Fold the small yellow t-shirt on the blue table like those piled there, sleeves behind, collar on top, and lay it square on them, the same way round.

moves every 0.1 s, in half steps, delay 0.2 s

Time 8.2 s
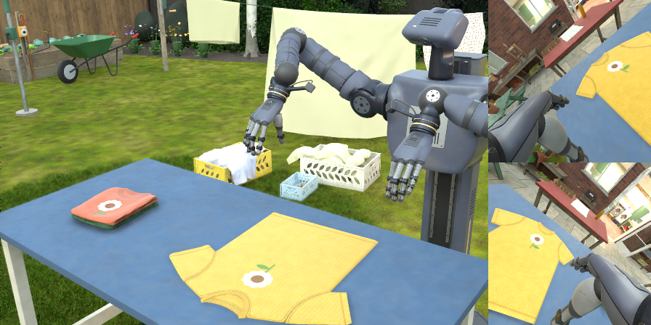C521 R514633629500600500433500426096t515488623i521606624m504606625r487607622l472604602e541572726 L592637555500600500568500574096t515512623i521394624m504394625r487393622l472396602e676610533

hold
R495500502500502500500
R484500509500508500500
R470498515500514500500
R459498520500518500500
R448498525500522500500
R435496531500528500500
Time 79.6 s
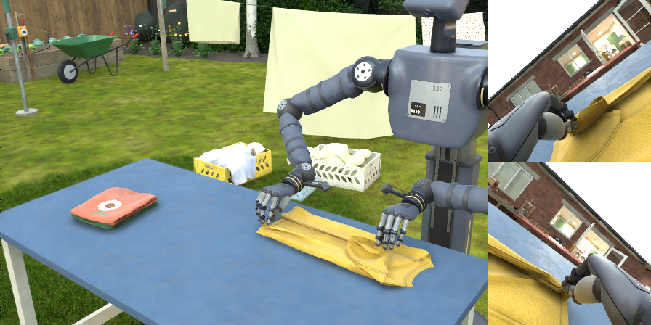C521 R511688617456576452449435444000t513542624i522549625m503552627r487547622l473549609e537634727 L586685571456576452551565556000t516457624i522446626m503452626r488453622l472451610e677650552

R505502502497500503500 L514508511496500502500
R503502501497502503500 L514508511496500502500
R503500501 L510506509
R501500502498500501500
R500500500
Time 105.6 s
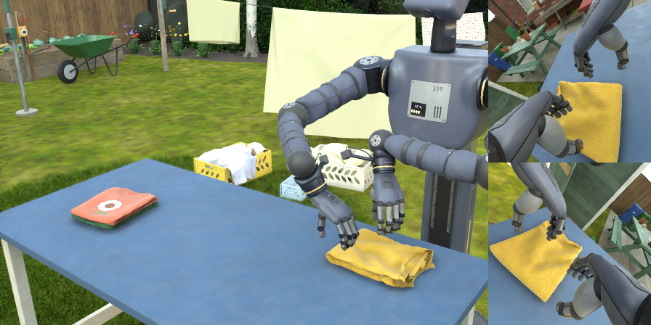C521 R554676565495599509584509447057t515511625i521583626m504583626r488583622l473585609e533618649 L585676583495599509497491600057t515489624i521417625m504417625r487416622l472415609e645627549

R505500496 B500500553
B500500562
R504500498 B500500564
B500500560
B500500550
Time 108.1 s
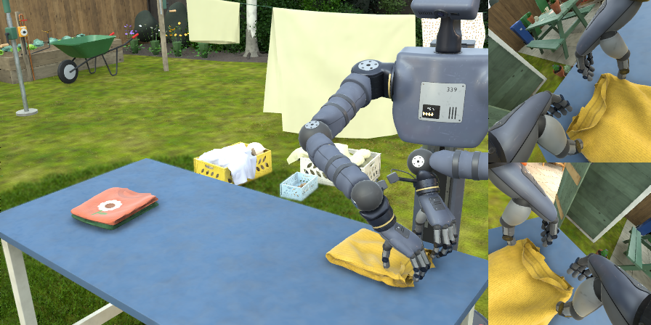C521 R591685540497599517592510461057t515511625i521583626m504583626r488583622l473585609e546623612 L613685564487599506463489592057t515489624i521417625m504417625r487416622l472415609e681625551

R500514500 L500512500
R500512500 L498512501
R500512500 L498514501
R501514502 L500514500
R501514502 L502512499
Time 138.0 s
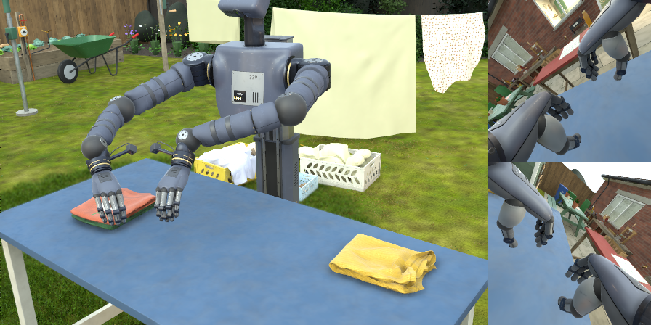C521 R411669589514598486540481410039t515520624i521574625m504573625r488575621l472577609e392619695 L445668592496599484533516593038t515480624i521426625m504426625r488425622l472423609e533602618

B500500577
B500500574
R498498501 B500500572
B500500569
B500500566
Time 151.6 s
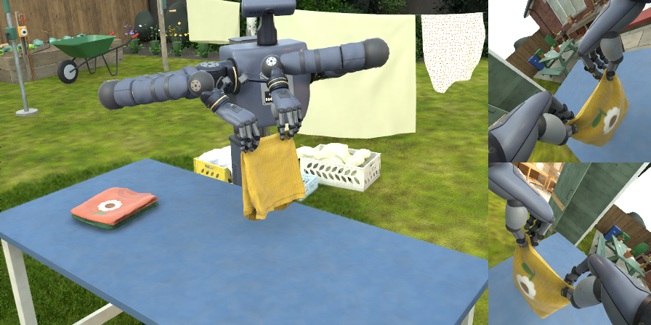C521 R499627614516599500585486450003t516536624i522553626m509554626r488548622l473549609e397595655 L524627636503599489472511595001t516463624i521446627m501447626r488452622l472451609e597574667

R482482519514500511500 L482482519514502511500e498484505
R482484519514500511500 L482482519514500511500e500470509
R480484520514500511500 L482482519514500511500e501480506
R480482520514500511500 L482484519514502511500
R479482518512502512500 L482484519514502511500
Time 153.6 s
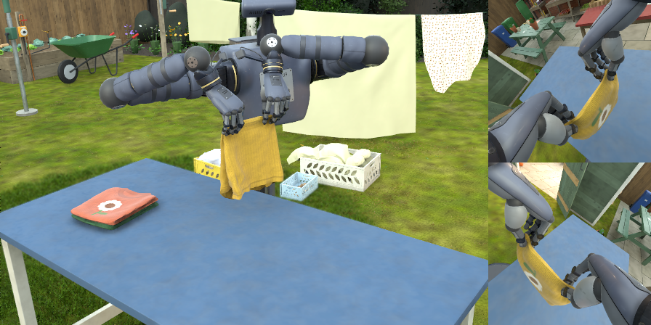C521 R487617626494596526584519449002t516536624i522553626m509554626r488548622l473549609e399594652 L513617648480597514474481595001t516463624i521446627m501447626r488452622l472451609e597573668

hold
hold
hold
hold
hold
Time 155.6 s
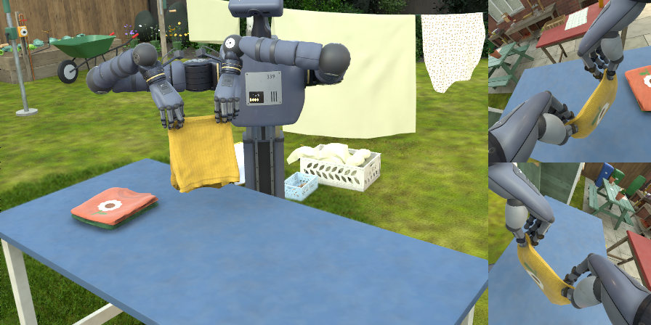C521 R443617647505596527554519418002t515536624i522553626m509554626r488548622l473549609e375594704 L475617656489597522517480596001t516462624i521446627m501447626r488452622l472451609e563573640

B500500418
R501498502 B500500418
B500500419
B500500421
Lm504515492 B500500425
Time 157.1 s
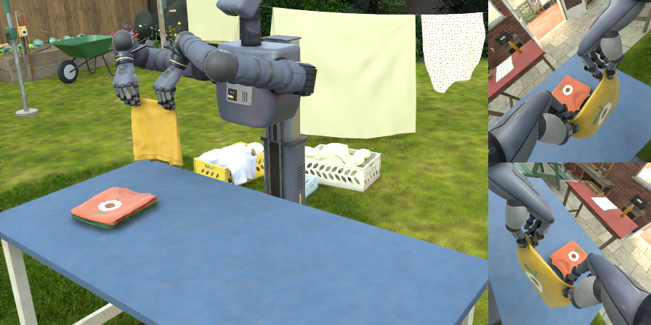C521 R401617719522596516484519403002t513537624i522553626m510555627r487548622l473549609e392594809 L431617704507597524579480558001t518462624i521445627m502448626r488453622l472451609e481573633

R501498497 L503500497
hold
hold
R500500500
hold
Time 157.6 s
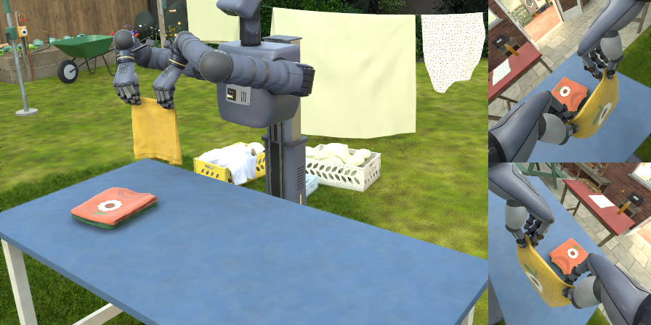C521 R401617722522596515481519404002t513537624i522553626m510556627r487548622l473549609e394594813 L430617706508597523580480556001t518462624i521445627m502448626r488453622l472451609e478573634

hold
hold
hold
hold
hold
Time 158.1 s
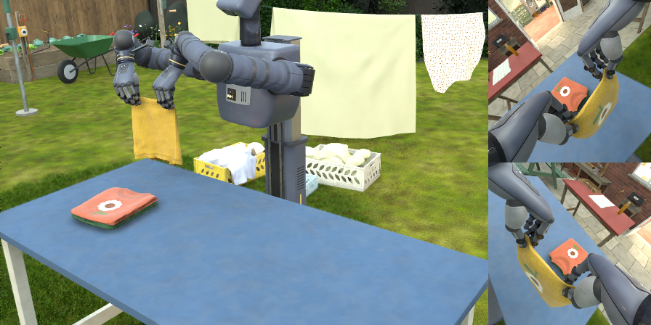C521 R401617722522596515481519404002t513537624i522553626m510556627r487548622l473549609e394594813 L430617706508597523580480556001t518462624i521445627m502448626r488453622l472451609e478573634

hold
hold
hold
hold
hold
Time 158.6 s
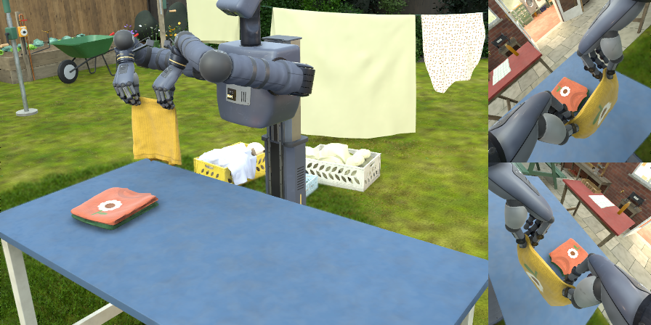C521 R401617722522596515481519404002t513537624i522553626m510556627r487548622l473549609e394594813 L430617706508597523580480556001t518462624i521445627m502448626r488453622l472451609e478573634

hold
hold
hold
hold
hold
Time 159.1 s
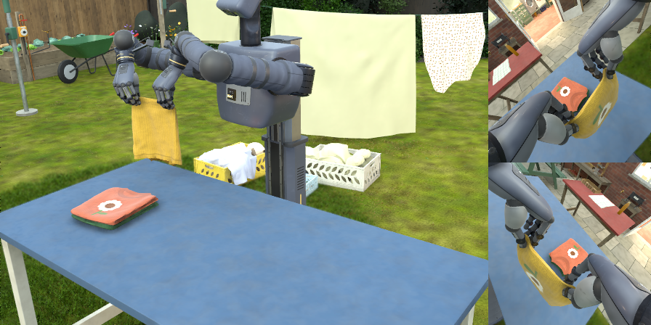C521 R401617722522596515481519404002t513537624i522553626m510556627r487548622l473549609e394594813 L430617706508597523580480556001t518462624i521445627m502448626r488453622l472451609e478573634

R499506503 L499506503e501494502
R498516505500502500500 L497516503501502502500e501494502
R497524503 L496524500e501502497
R497530497 L496530495
R493536490 L493536490
R492540486 L492540486
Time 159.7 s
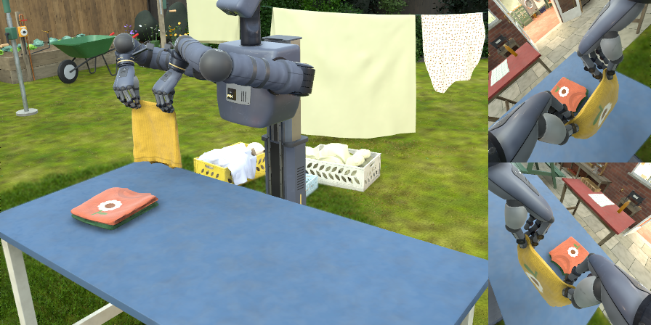C521 R400621723523596515480519404002t513537624i522553626m510556627r487548622l473549609e396594815 L429621706507597524581481556001t518462624i521445627m502448626r488453622l472451609e478573634

R488542483 L490544482
R488544481 L489544481
R486542478 L488540477
R484534474 L484534474
R484526474 L483528472
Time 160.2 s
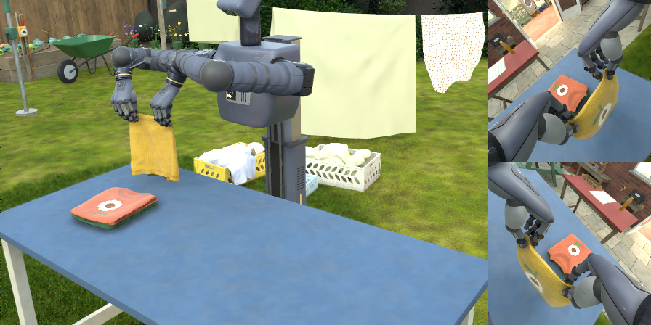C521 R397633718523596515481520404002t513537624i522553626m510556627r487548622l473549609e395596813 L426633702507597524581480556001t518462624i521445627m502448626r488453622l472451609e478579631

R483522472 L483522470
R480516469 L482516469
R478510464498500501500 L480512465498500501500
R478508459496500502500 L478510459
R474508457497500503500 L476508456496500502500
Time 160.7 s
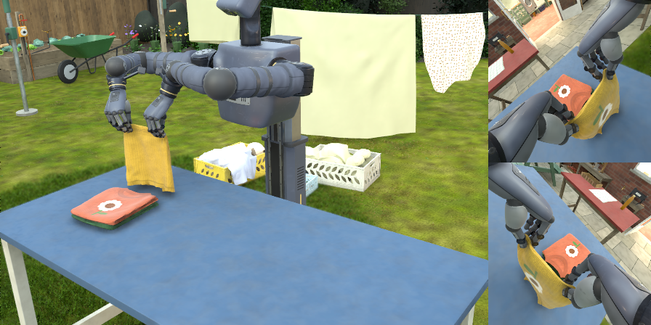C521 R392639710523596515481519404002t513537624i522553626m510556627r487548622l473549609e390598807 L421639694507597524581481556001t518462624i521445627m502448626r488453622l472451609e480584627

R474506455497500503500 L475506454e514498487
R474504455 L474504455496500502500
R474504457496502502500 L474502455496500502500
R475502458e487502464 L476502456496500502500
R475502458496500502500e487500460 L476502456
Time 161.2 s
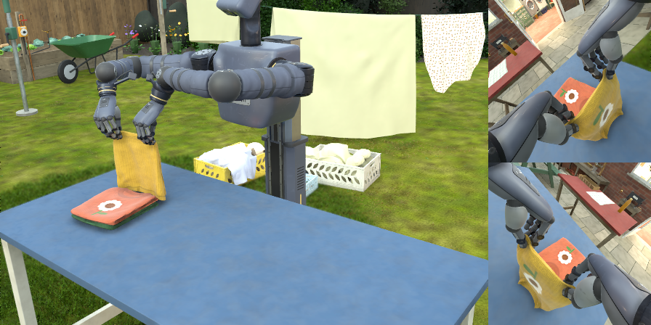C521 R385641698521597513480517403002t513537624i522553626m510556627r487548622l473549609e385601796 L414641682506598521581483556001t518462624i521445627m502448626r488453622l472451609e484585624

R476500456495500504500e488500464 L477502458497500503500
R476502456 L477502458
R475500458 L477500458
R476502460498500501500 L477504458498500501500
R479506461 L479506461
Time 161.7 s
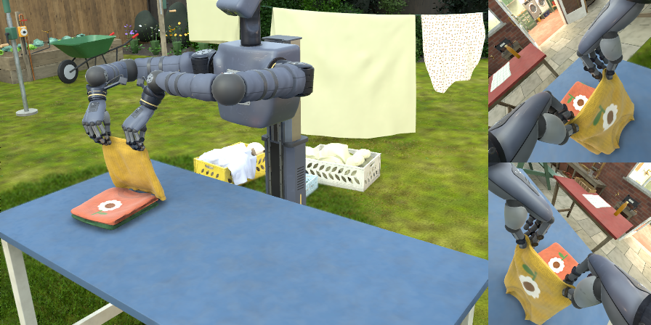C521 R378642686520598510480514403002t513537624i522553626m510556627r487548622l473549609e381601785 L407642670504598519581486557001t518462624i521445627m502448626r488453622l472451609e487587621

R481512467 L481512467
R483516472 L485516470
R487518475 L489518474
R489518481 L491518480
R492514486 L494516485e500500500
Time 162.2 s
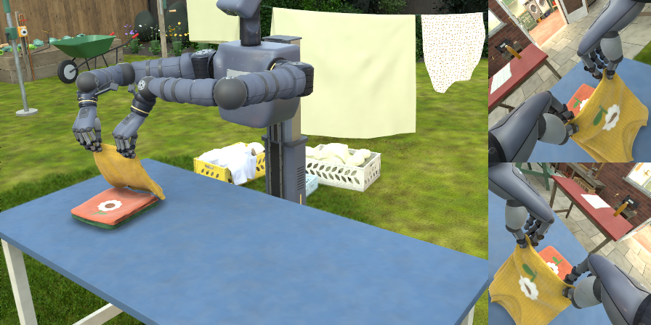C521 R373645677520598509480513403002t513537624i522553626m510556627r487548622l473549609e379603775 L402645660504598518581486557001t518462624i521445627m502448626r488453622l472451609e488590620

R494510492 L495510489e500498500
R498506496 L497504497
L500502500
hold
R500498500
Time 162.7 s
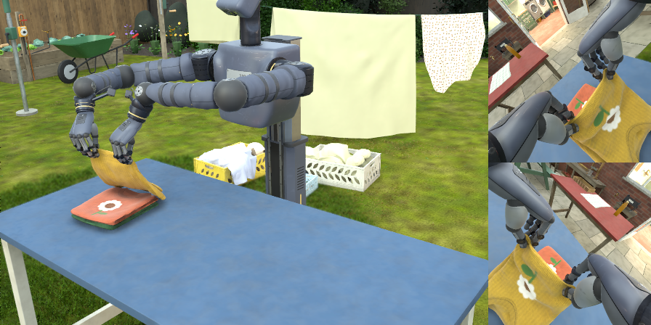C521 R371648674519598509480513403002t513537624i522553626m510556627r487548622l473549609e379605771 L400648657504598518581486557001t518462624i521445627m502448626r488453622l472451609e488591620

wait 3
R498500495 L498502495
R493504490 L495504489
R490508482 L490508482
R486512478 L488512477
R483514472 L484516474
R483518470 L482518469
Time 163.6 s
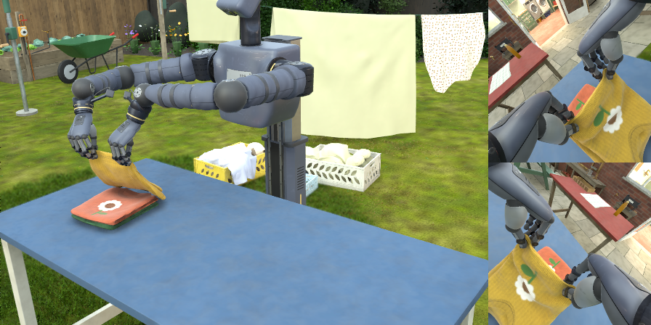C521 R370649672519598509480513403002t513537624i522553626m510556627r487548622l473549609e379606769 L399649655504598518581486557001t518462624i521445627m502448626r488453622l472451609e488592620

R483520470502500499500 L484520468502500499500
R483522470 L485522470
R483524472 L485524471502500499500
R484524474 L484526474
R485526476502500499500e504506465 L485526476
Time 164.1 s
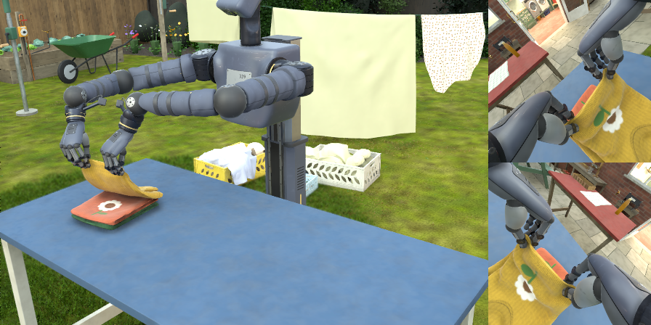C521 R365654664520597510480514403002t513537624i522553626m510556627r487548622l473549609e379608759 L394654647505598519581485556001t518462624i521445627m502448626r488453622l472451609e487596620

R486530478e504504465 L488528477502500499500
R486532478502500499500 L490532476
R489534479 L488534477502500499500
R489534479502500499500 L489536479502500499500
R489534479504500498500 L489534481502500499500
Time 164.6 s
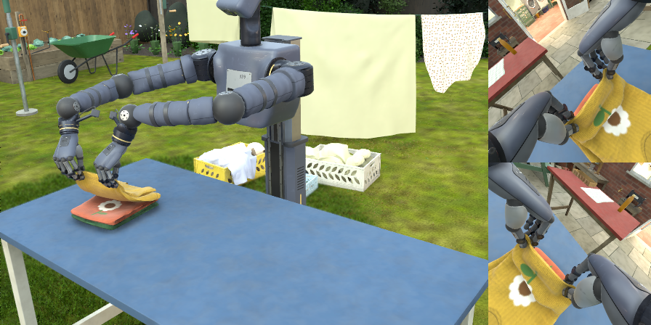C521 R361662657521597512480516403002t513537624i522553626m510556627r487548622l473549609e381610750 L390662640506598521581484556001t518462624i521445627m502448626r488453622l472451609e485601621

R489534481 L491534480504500498500e493516510
R489532481503500501500 L491532480504500498500e490514511
R491528484504500500500 L492530482504500498500
R494526487504500498500 L494526487
R495518489 L495518489502500499500
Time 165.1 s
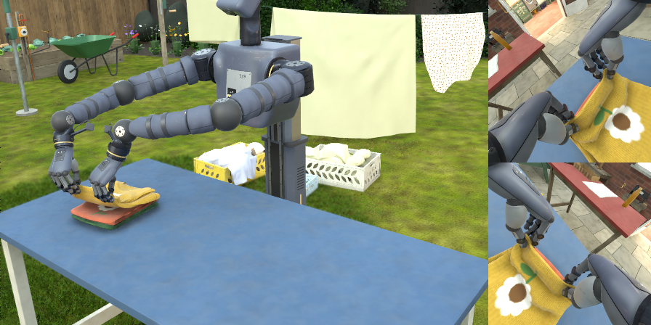C521 R358671652522596514480519404002t513537624i522553626m510556627r487548622l473549609e384614740 L387671635507597523581481556001t518462624i521445627m502448626r488453622l472451609e483607624

R497512493502500499500 L497514493
R498506496
hold
hold
hold
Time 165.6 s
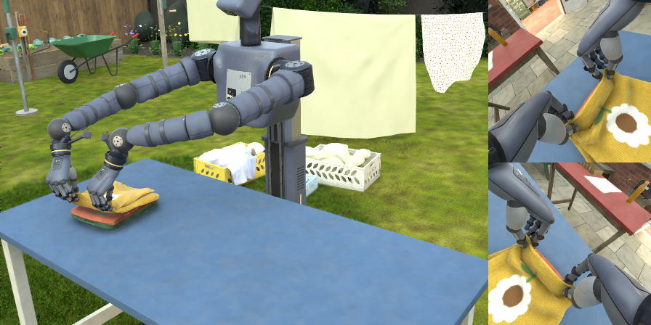C521 R357676649524596517481521404002t513537624i522553626m510556627r487548622l473549609e387616733 L386676632508596525581479555001t518462624i521445627m502448626r488453622l472451609e482610627

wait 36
R498500501 L500500500
R497504497 L498504496502500499500
R498508495502500499500 L498508495
R498512490 L497512493501500497500
R495514489502500499500 L498514490
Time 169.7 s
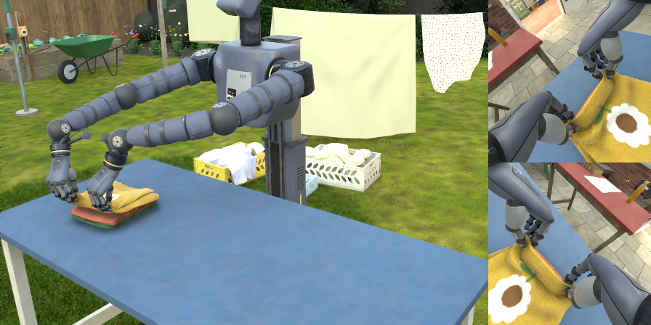C521 R357677649524596517481521404002t513537624i522553626m510556627r487548622l473549609e388616732 L386677632508596526581478555001t518462624i521445627m502448626r488453622l472451609e481610627

R498514490 L498514490502500499500
R499510494 L499512492
R499506498
hold
hold
